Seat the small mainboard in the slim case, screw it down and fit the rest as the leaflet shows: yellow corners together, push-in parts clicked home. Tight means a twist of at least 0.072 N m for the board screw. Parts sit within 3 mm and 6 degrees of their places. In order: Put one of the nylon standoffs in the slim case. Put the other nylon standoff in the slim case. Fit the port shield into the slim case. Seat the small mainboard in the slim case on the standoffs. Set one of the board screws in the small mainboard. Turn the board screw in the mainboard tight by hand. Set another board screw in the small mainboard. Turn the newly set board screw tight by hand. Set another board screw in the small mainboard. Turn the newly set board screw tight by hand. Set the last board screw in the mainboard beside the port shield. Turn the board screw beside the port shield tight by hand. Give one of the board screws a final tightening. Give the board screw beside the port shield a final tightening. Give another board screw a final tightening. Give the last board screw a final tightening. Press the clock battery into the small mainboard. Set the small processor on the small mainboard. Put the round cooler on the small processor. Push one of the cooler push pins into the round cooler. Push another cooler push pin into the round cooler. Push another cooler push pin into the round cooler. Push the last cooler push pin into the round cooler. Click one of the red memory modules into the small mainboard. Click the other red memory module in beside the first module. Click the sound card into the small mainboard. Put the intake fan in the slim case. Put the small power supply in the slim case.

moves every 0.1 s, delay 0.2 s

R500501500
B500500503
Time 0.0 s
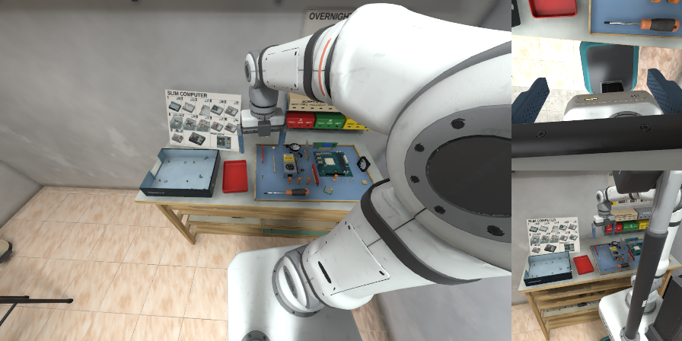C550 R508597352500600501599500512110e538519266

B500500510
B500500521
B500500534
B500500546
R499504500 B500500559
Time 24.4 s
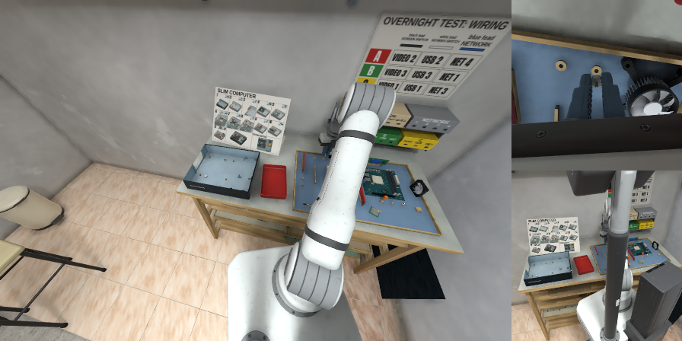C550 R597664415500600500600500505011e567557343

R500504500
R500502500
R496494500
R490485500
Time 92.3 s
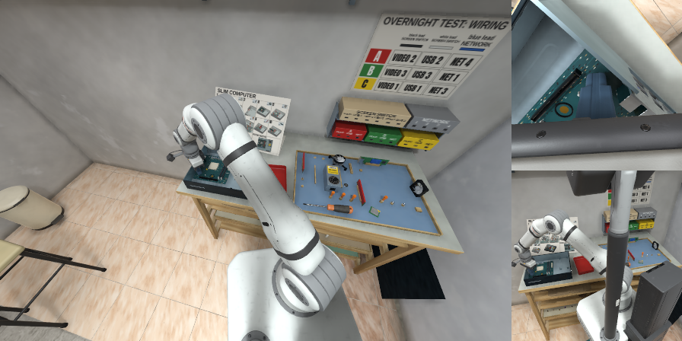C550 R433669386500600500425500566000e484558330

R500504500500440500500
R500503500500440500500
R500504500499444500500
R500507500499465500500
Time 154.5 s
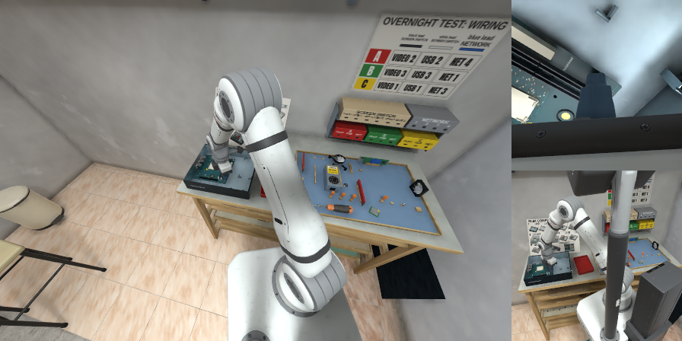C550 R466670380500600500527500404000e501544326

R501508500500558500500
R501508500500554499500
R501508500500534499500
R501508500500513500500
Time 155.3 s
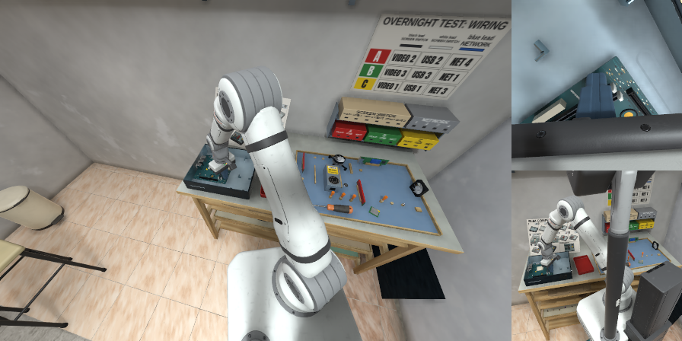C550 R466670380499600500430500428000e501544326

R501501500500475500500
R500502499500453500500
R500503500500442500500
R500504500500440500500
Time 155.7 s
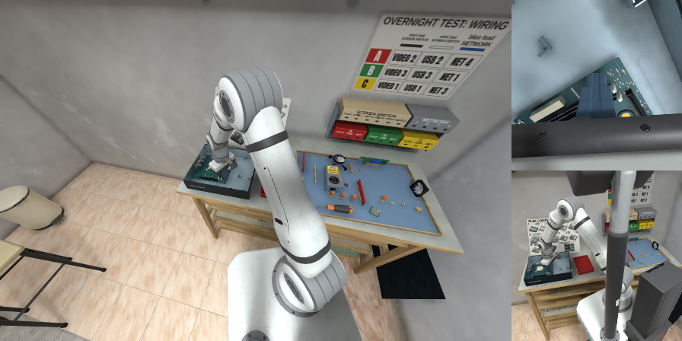C550 R467669380500600500450500413000e501544326

R500504500499440500500
R500504500499440500500
R500504500500440500500
R501504500500440501500
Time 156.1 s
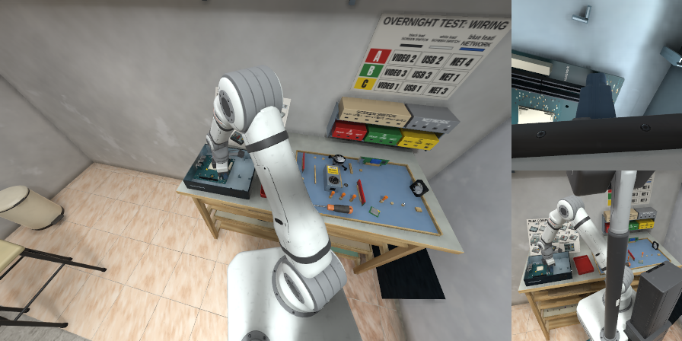C550 R467669380500600500536500407000e501544326

R500503499499440500500
R500504500500440500500
R500504500500440500500
R500504500500440500500
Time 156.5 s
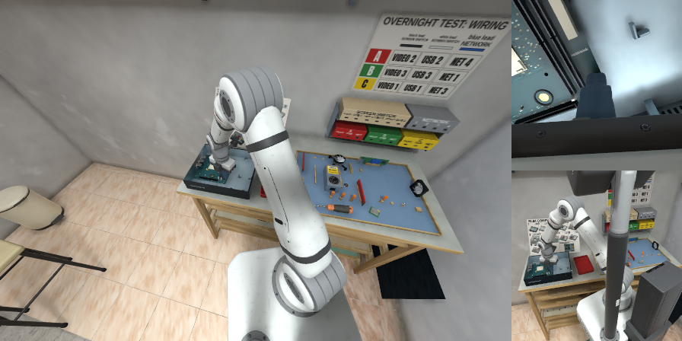C550 R467669379500600500595500470000e501544325

R500503500499440500500
R500504500499440500500
R500504500500440500500
R500504500500440500500
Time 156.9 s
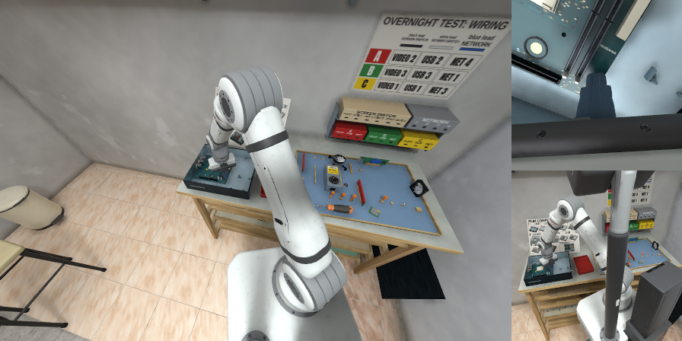C550 R467669380500600500576500565000e501544326

R500504499500440500500
R500504500500440500500
R500504500500440500500
R500503500499440500500
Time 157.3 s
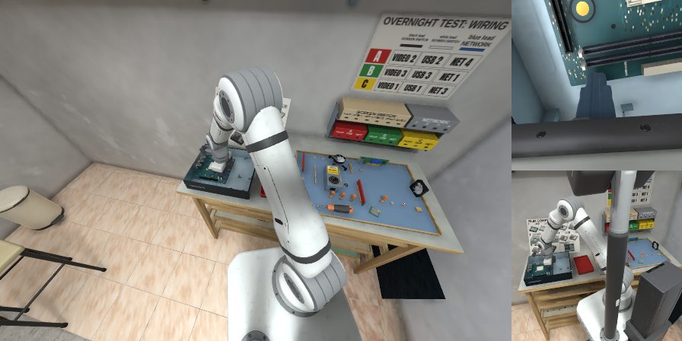C550 R467669379500600500497500600000e501544326

R500504500499440500500
R500504500500440501500
R500504500500440501500
R501503500500440500500
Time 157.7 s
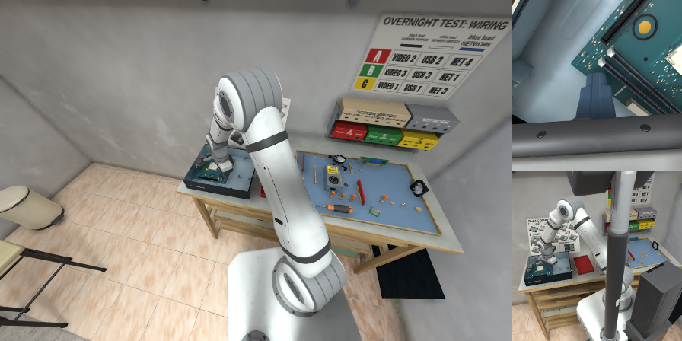C550 R467669380500600500427500569000e501544326

R500504500500440500500
R500505500500444500500
R500508499500464500500
R500510499500491500500
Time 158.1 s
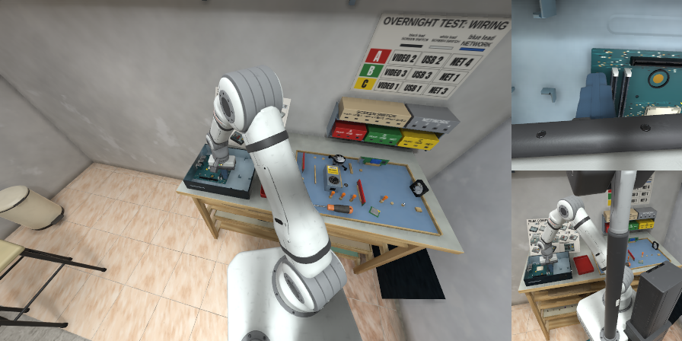C550 R467669380500600500401500487000e501544326

R500508500500523500500
R500508500500548500500
R500508500500559500500
R500508500500561500500
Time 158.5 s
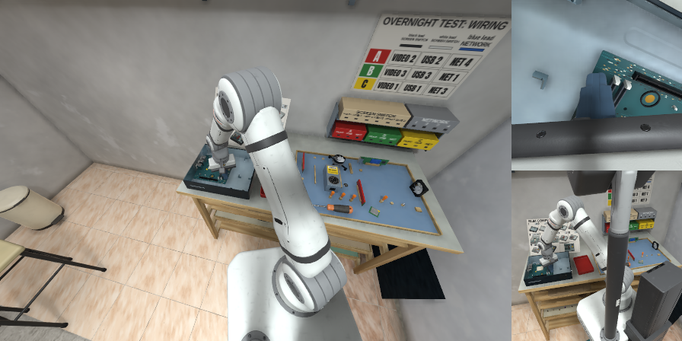C550 R467670380500600500401500490000e501544326

R500508500500561500500
R500508500500562500500
R500508501500562500500
R500508501500561500500
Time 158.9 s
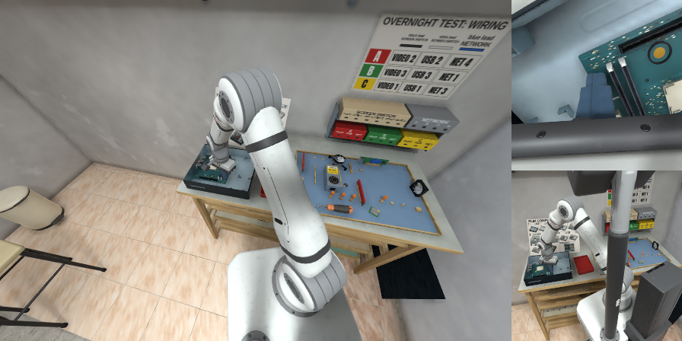C550 R466670380500600500429500571000e501544326

R501508501500561500500
R501508501500562499500
R501508501500562499500
R501508500500561500500
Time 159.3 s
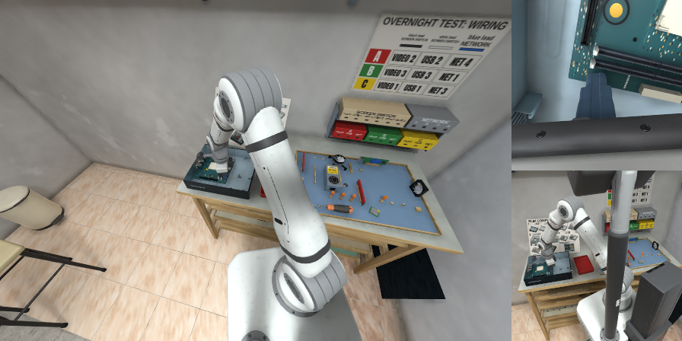C550 R466670380500600500511500599000e501544326

R501508500500561500500
R501508500500562500500
R501508500500562499500
R501508500500561499500
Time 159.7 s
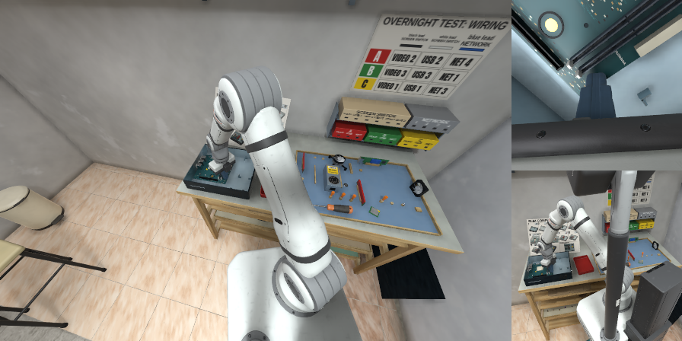C550 R466670380500600500585500553000e501544326

R501508500500561500500
R501508500500561500500
R501508500500561500500
R501508500500562500500
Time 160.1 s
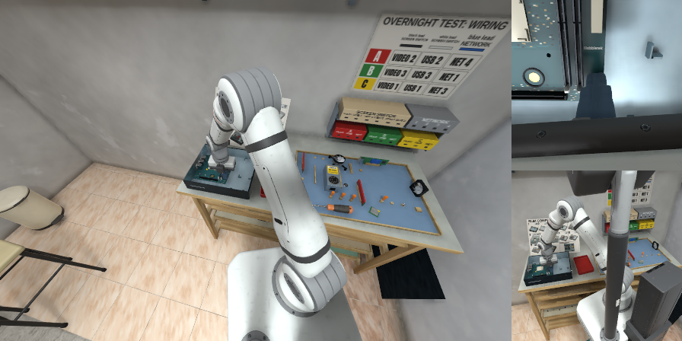C550 R466670380500600501594500467000e501544326

R501508500500562500500
R501508500500561499500
R501508500500561499500
R501508500500562500500
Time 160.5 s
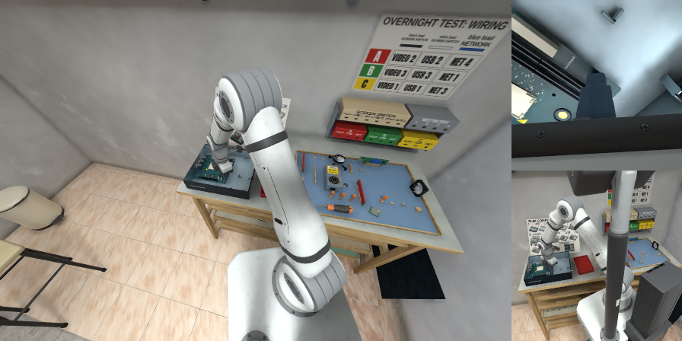C550 R466670380500600501533501406000e501544326

R501508500500562500500
R501508500500557500500
R501508500500536500500
R500508500500514499500
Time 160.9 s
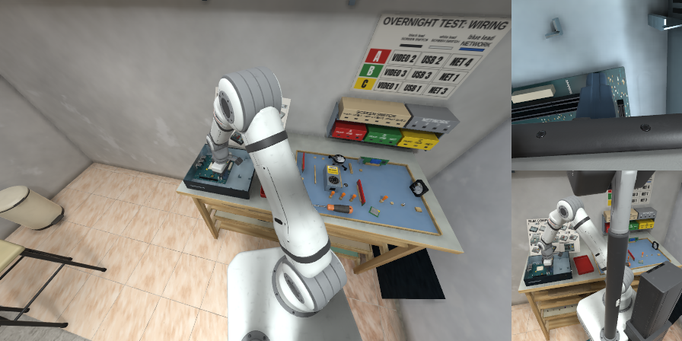C550 R467670380500600500440500420000e501544326

hold
R500508500500501500500
hold
hold
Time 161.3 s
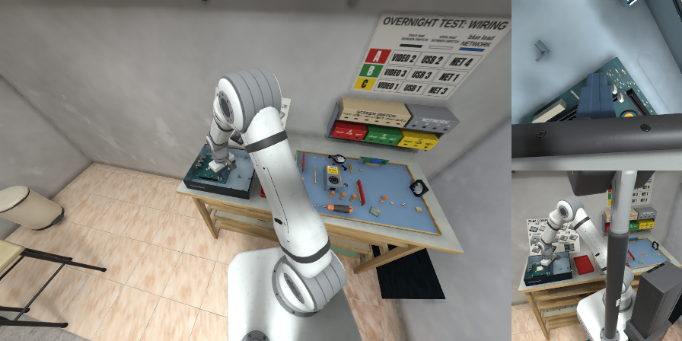C550 R466670380500600500431500428000e501544326

R500504500
R500501500500497500500
R500501500500476500500
R501502500500453500500
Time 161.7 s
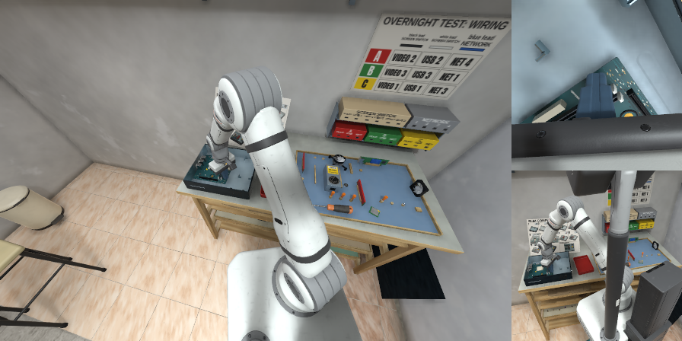C550 R467669379500600500432500427000e501544326

R500504500499442500500
R500504500499440500500
R500504500500440500500
R500503500500440501500
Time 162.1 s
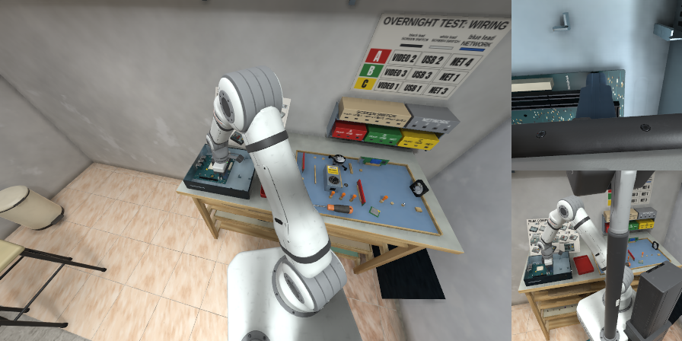C550 R467669380500600500503500400000e501544326

R500503499500440500500
R500504500500440500500
R500504500499440500500
R501504500499440500500
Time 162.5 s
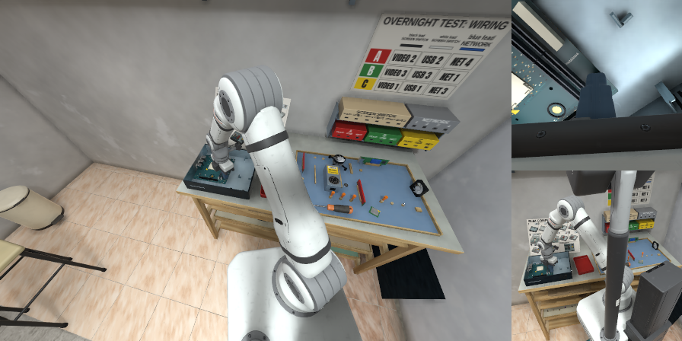C550 R467669379500600501580500440000e501544326

R500504500500440500500
R500504500500440500500
R500504500500440500500
R500504500499440500500
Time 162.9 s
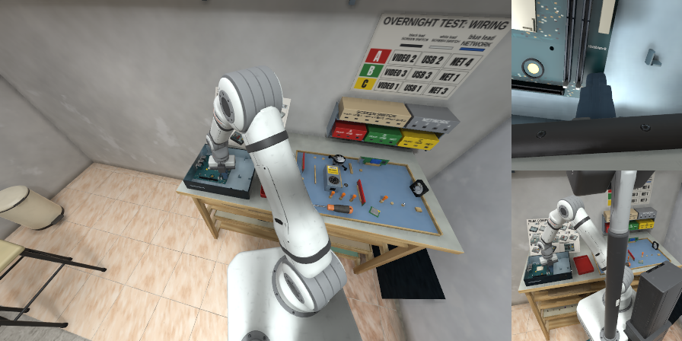C550 R467669380500600500593500536000e501544326

R500504500499440500500
R500504500500440500500
R500504500500440501500
R500503499500440500500
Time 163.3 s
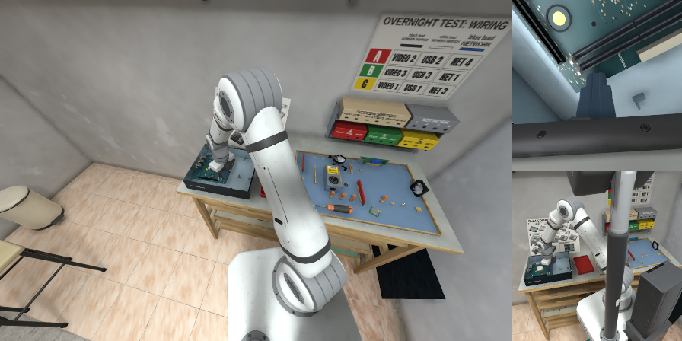C550 R467669380500600500541500591000e501544326

R500504500500440500500
R500504500500440500500
R501504500500440500500
R500504500499440500500
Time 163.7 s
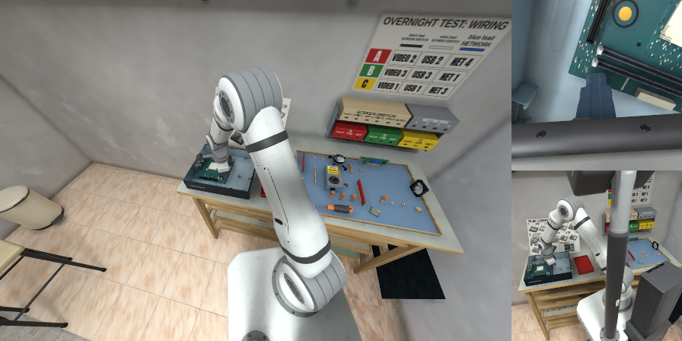C550 R467669380500600500454500589000e501544326

R500504500499440500500
R500504500500440501500
R500503499500440501500
R500504499500444500500
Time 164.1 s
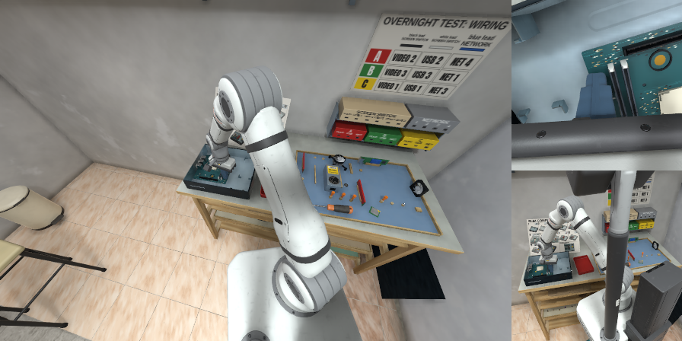C550 R467669380500600500402500519000e501544326

R500508500500465500500
R500511500500491500500
R500509500500523500500
R500508500500548500500
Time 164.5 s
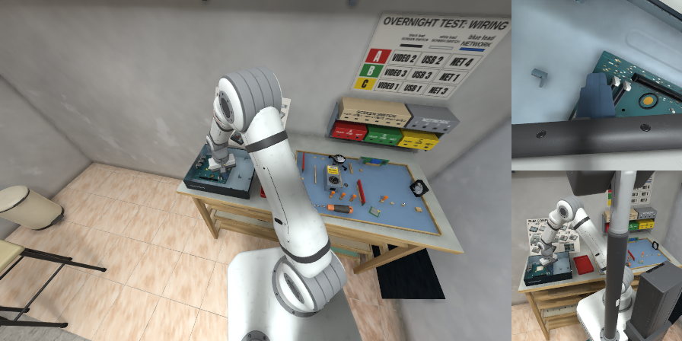C550 R466670380500600500404500472000e501544326

R500508500500559500500
R500508500500561500500
R501508500500561500500
R501508500500561499500
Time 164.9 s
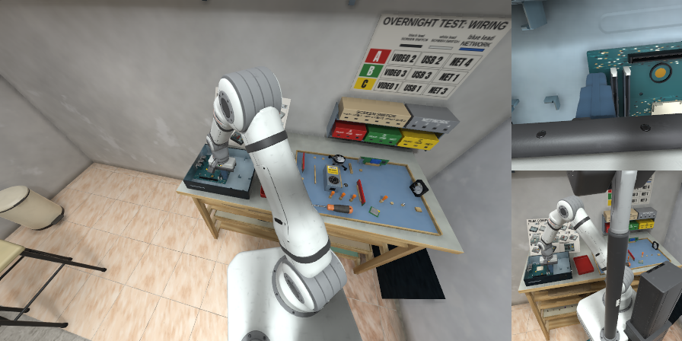C550 R466670380500600500410499544000e501544326

R501508500500561499500
R501508500500562500500
R501508500500562500500
R501508500500561500500
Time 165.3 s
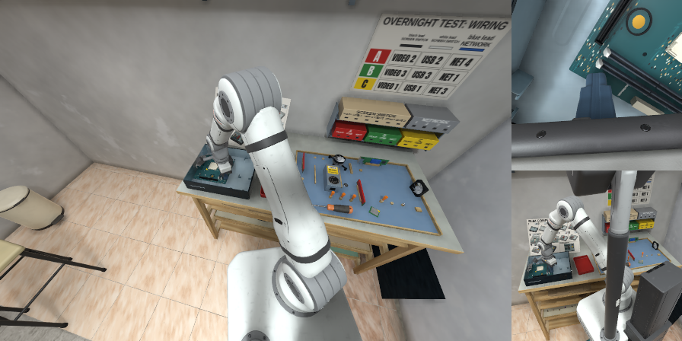C550 R466670380500600501478499598000e501544326

R501508500500561499500
R501508500499561499500
R501508500499561500500
R501508500500562500500
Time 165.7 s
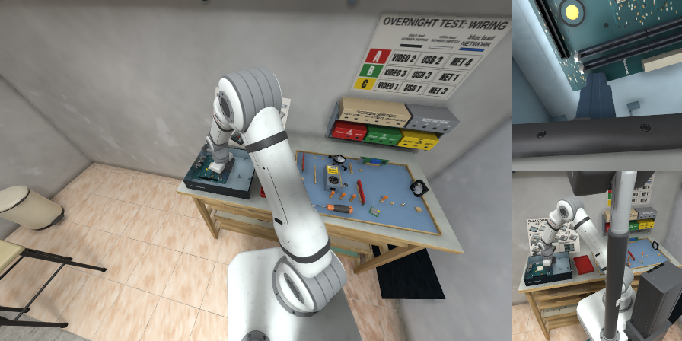C550 R466670380500600500562500578000e501544326

R501508500500562499500
R501508500500561499500
R501508500500561500500
R501508500500561500500
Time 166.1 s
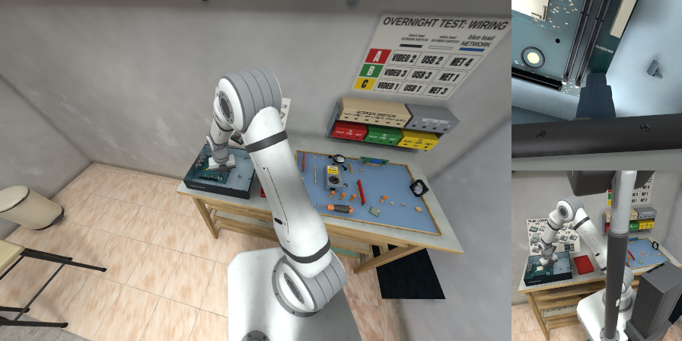C550 R466670380500600500599500489000e501544326

R501508500500562500500
R501508500500562499500
R501508500500561499500
R501508500500561500500
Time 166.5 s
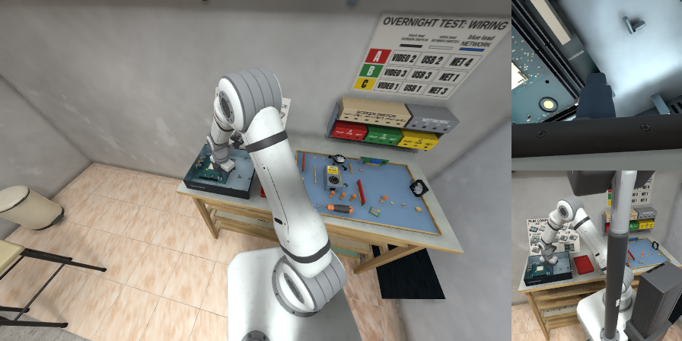C550 R466670380500600500562500422000e501544326

R501508500500561500500
R500508500500561499500
R500508500500561499500
R500508500500558500500
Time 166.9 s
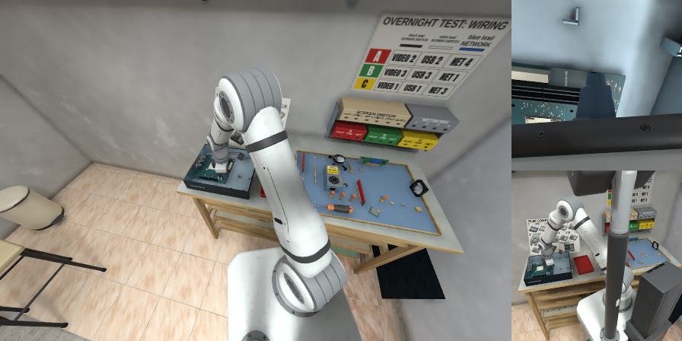C550 R466670380500600500478500402000e501544327

R500508500500537500500
R500508500500514500500
hold
hold
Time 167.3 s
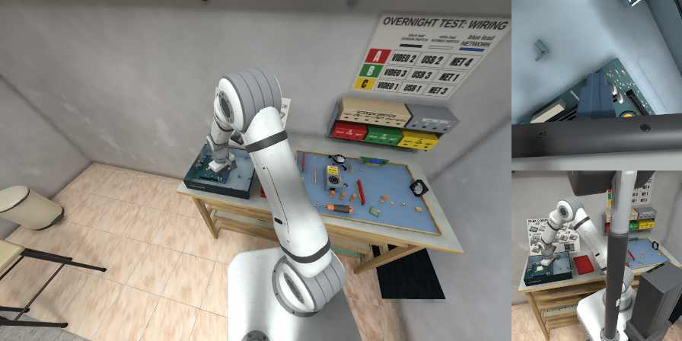C550 R466670380500600500431500428000e501544327

R500504500
R500501500500497500500
R500501500500476500500
R501502500500453500500
R500504500500442500500
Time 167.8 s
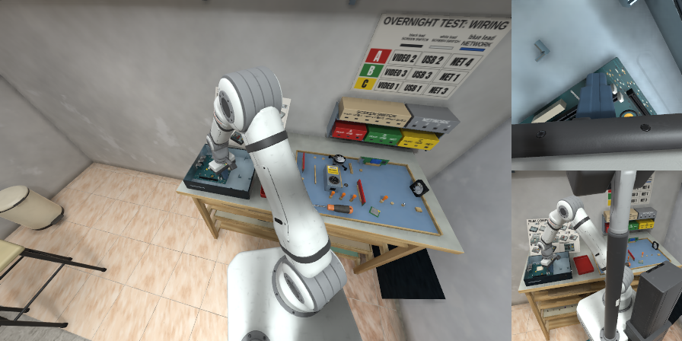C550 R467669379500600500435500424000e501544326

R500504500500440500500
R500504500500440500500
R500504500500440500500
R500504500499440500500
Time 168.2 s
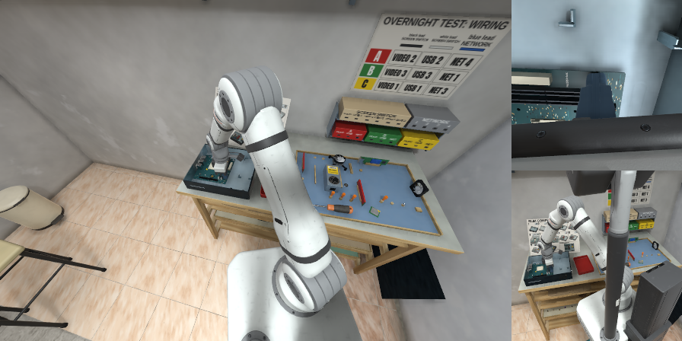C550 R467669380500600500515500401000e501544326

R500503500499440500500
R500503500500440501500
R500504500500440501500
R500504499500440500500
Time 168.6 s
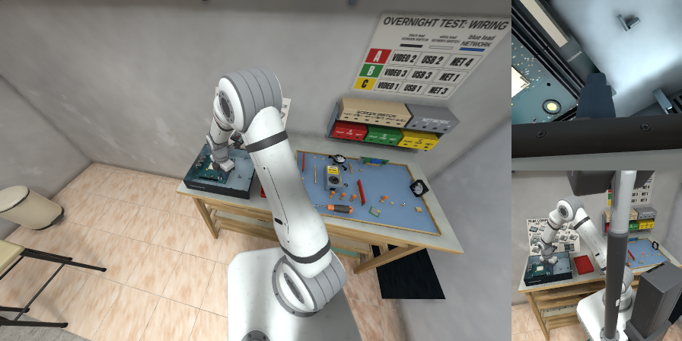C550 R467669380500600500586500450000e501544326

R500504500500440500500
R500504500500440500500
R501504500500440500500
R500504500500440500500
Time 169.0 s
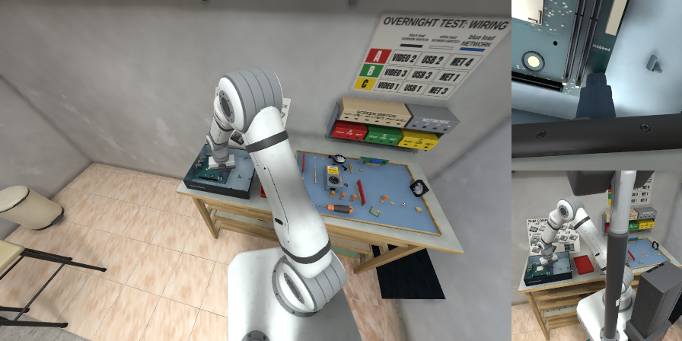C550 R467669380500600500593500536000e501544326

R500504500500440500500
R500504500500440500500
R500504500500440500500
R500504500500440500500
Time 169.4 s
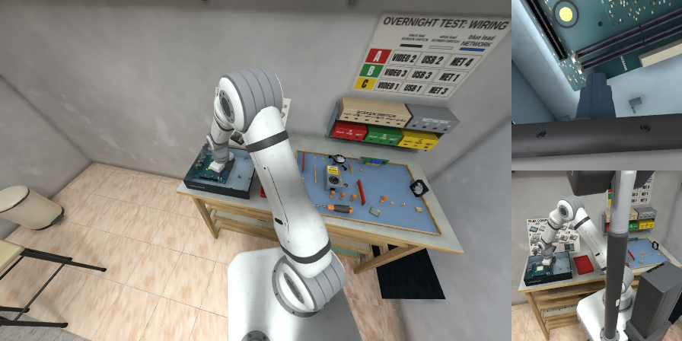C550 R467669380500600500519500598000e501544326

R500504500500440500500
R500503500500440500500
R500503499500440500500
R500504499500440500500
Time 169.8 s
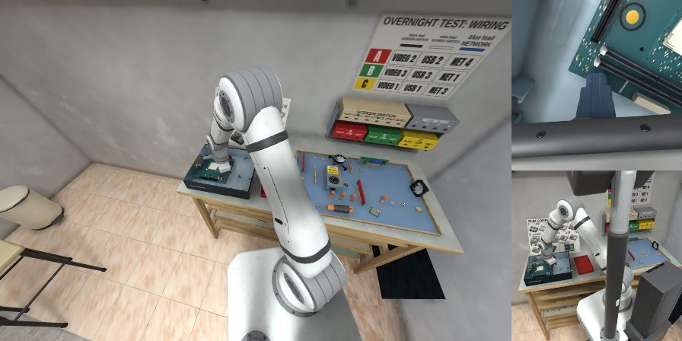C550 R467669380500600500444500583000e501544326

R500504500500440500500
R500504500500440500500
R500504500500444500500
R500507500500465500500
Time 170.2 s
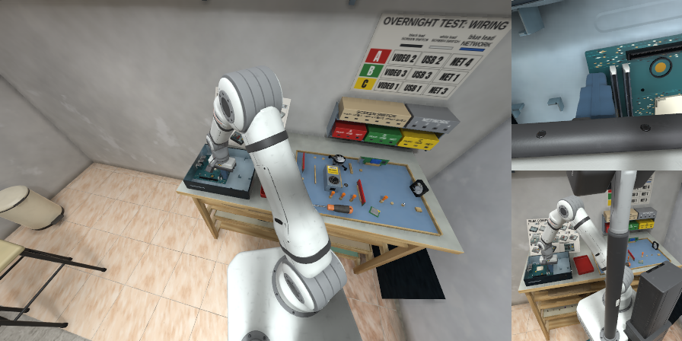C550 R467669380500600500400500509000e501544326

R500510500500491500500
R500509500500522500500
R500508500500547500500
R500508500500559500500
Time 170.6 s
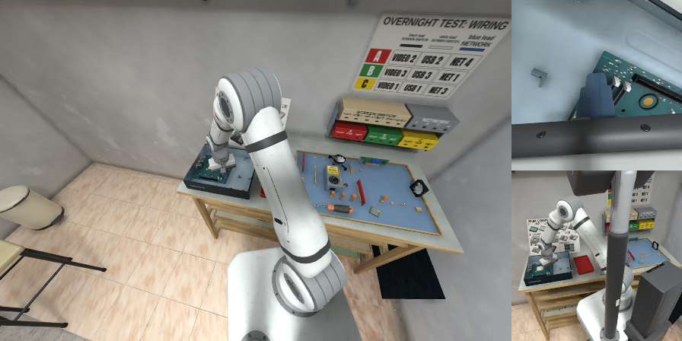C550 R466670380500600501404500472000e501544326

R500508500500562500500
R500508500500562500500
R500508500500561500500
R500508500500561500500
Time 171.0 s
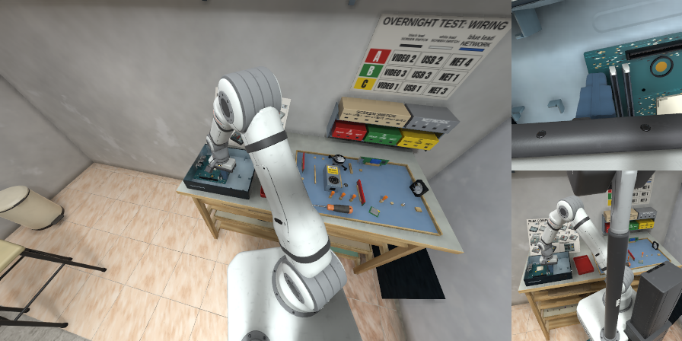C550 R466670380500600500416500554000e501544326

R501508500500561500500
R501508500500561500500
R501508500500562500500
R501508500499562499500
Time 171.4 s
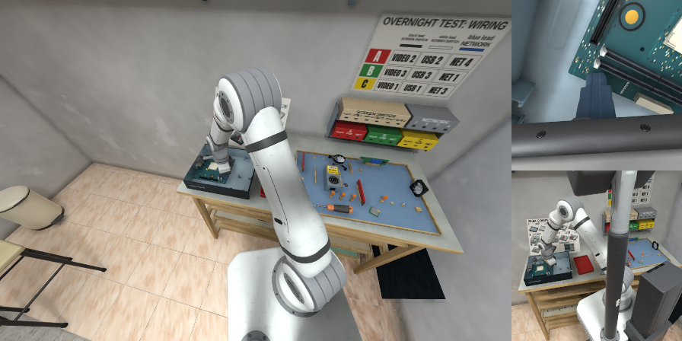C550 R467670380500600501489499599000e501544326

R501508500499561499500
R501508500500561500500
R501508500500561500500
R501508500500562499500
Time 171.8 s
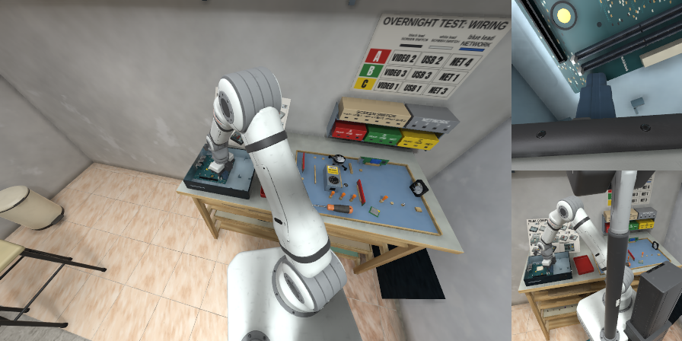C550 R466670380500600500571500571000e501544326

R501508500500562499500
R501508500500561500500
R501508500500561500500
R501508500500561500500
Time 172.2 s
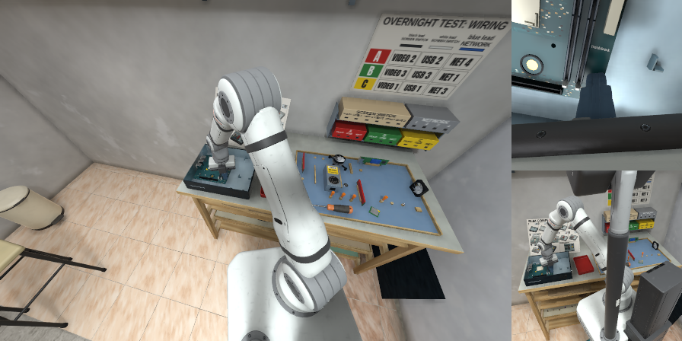C550 R466670380500600500599500489000e501544327

R501508500500561499500
R501508500500562499500
R501508500500562500500
R501508500500561500500
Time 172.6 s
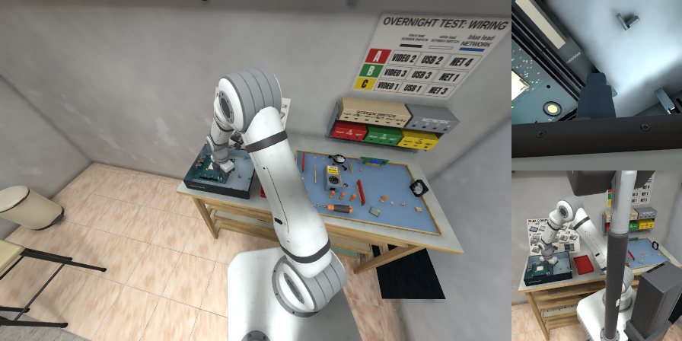C550 R466670380500600500553500415000e501545327

R501508500500561500500
R501508500500561499500
R501508500500557499500
R501508500500537500500
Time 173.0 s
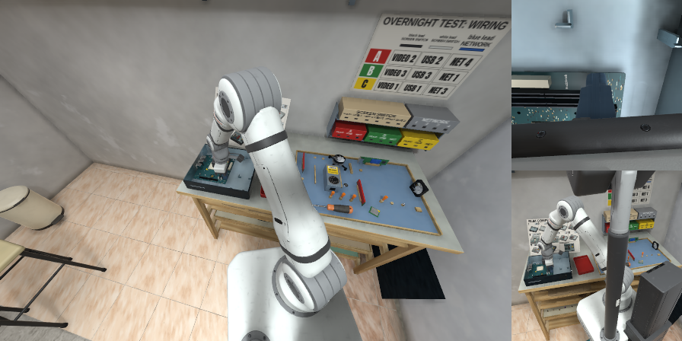C550 R466670380500600500457500410000e501545327

hold
R501508500500503499500
R501508500500501499500
hold
